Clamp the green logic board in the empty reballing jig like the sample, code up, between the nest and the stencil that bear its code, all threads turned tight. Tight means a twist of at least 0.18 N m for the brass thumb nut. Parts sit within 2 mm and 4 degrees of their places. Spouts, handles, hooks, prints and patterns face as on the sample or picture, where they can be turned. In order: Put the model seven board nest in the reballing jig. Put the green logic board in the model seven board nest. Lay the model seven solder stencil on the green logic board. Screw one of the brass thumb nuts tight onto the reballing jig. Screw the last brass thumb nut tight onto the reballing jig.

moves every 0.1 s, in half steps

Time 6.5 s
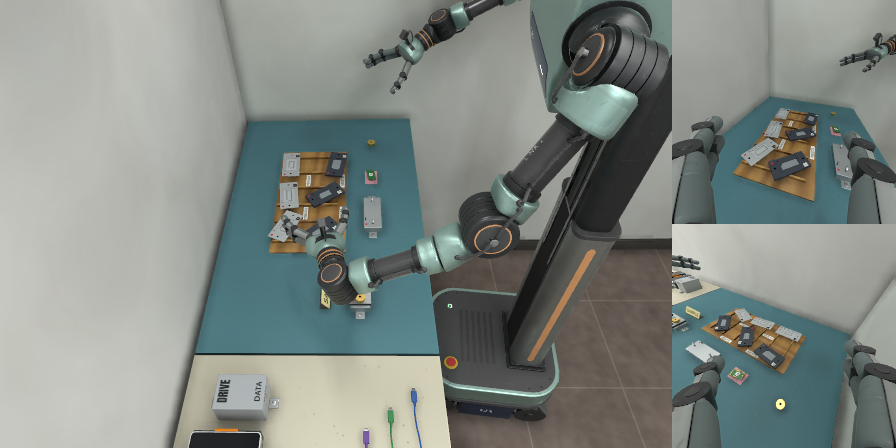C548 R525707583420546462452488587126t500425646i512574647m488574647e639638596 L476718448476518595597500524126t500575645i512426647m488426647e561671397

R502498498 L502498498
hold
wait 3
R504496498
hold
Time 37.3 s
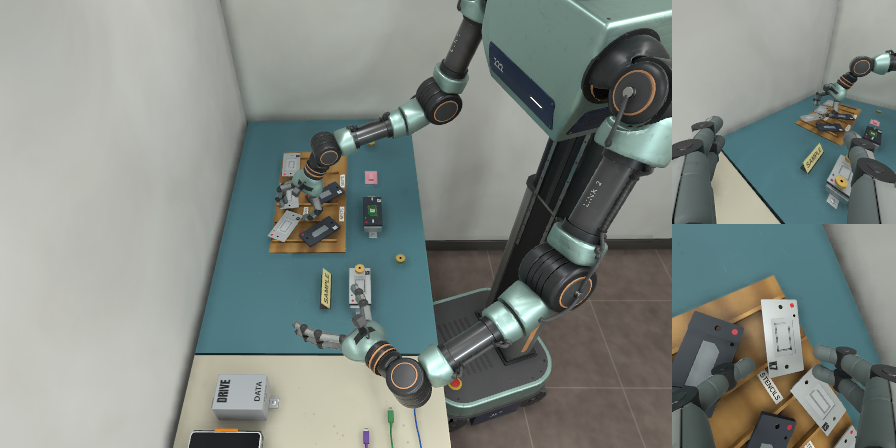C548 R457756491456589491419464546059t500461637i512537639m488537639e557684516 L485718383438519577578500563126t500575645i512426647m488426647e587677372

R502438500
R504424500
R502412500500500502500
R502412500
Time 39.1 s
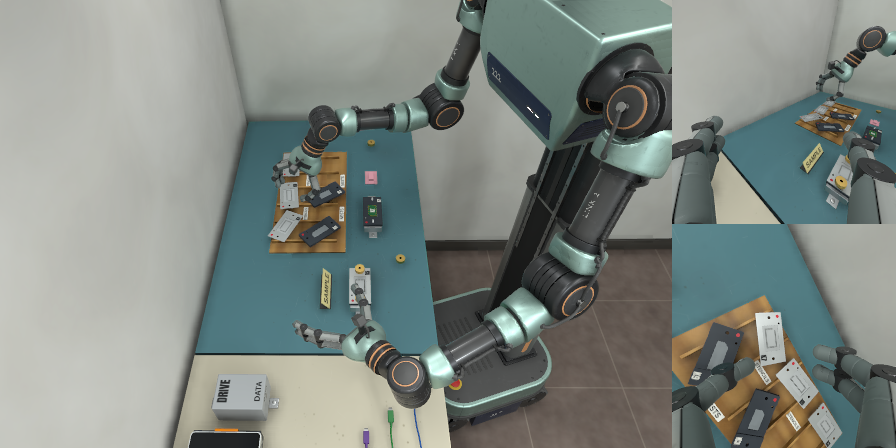C548 R457738491455589491419464546059t500461637i512537639m488537639e560692518 L485718383438519577578500563126t500575645i512426647m488426647e590685372

R502540500e498542500 Le512544494
R502540500e498542500 Le510544494
R502540500e498542500 Le510542494
R502540502e496542500 Le508542492
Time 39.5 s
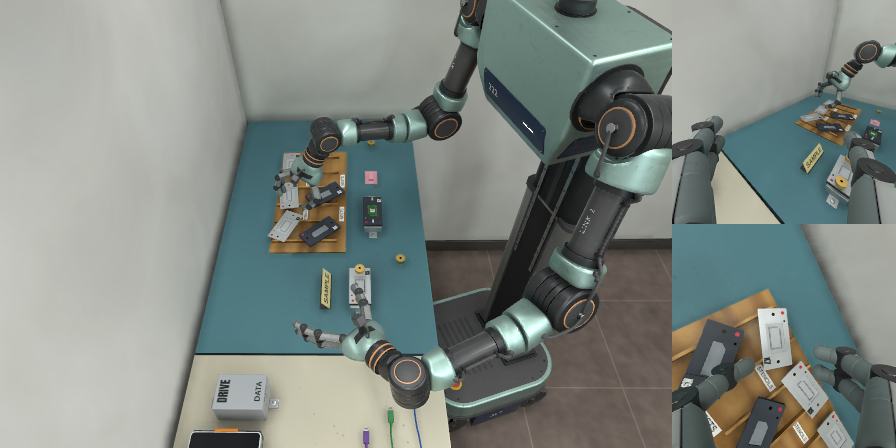C548 R457747491455589491419464546059t500461637i512537639m488537639e560700518 L485718383438519576578500563126t500575645i512426647m488426647e593694370

R502538502e496540500 Le506538492
R502536502e496538500 L502498502e504536494
R502528500e498530500 Le502530494
R502524500e498526500 L502500500e500524494
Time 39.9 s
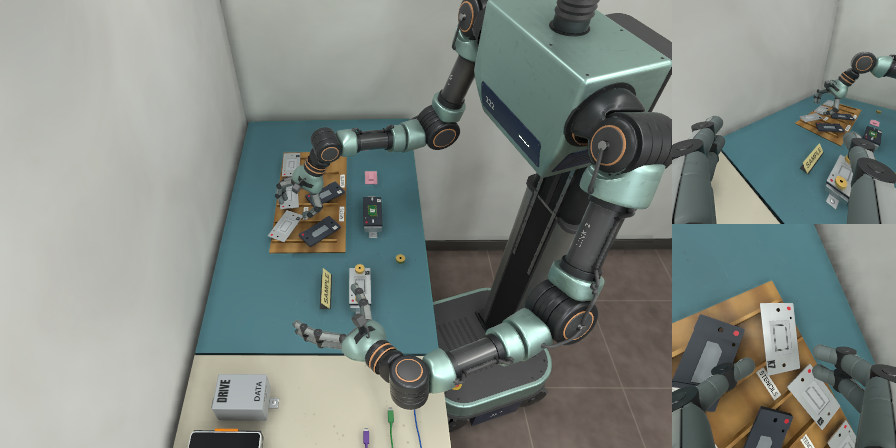C548 R457755491455589491419464546059t500461637i512537639m488537639e560708518 L485718383438519577578500563126t500575645i512426647m488426647e595702369

R502518500e498518500 L502500500e500518496
R502512502e496512500 Le498512498
hold
hold
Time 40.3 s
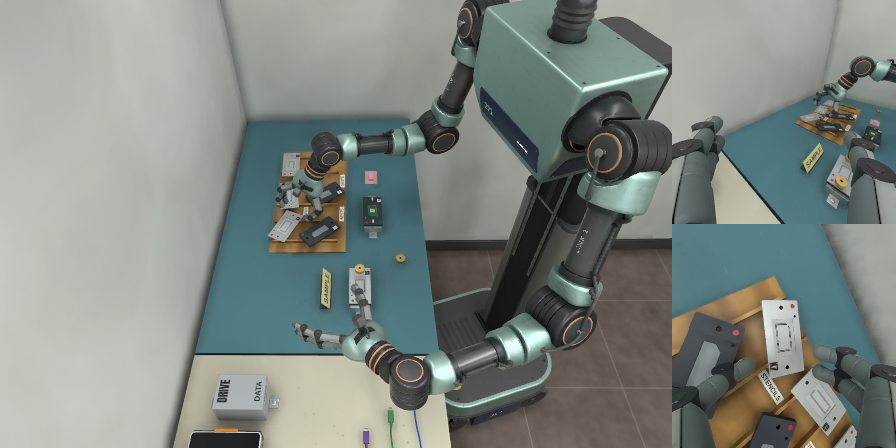C548 R457757491455589491419464546059t500461637i512537639m488537639e560711519 L485718383438519577578500563126t500575645i512426647m488426647e595704368

hold
R496506500500500494500
R488512498502500488500
R482514496504500480500
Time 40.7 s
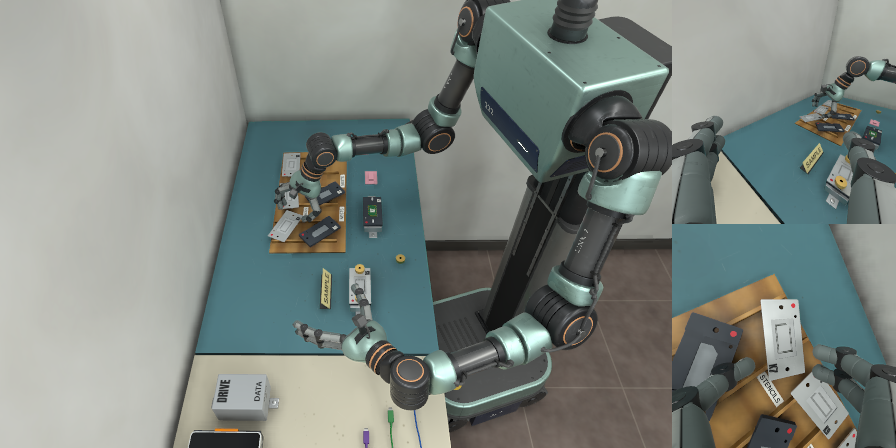C548 R455759491460591492417468546059t500461637i512537639m488537639e556710518 L485718383438519577578500563126t500575645i512426647m488426647e595704368

R482516496505500472500
R482518496507500468500
R482518496507500466500
R482520496507500466500
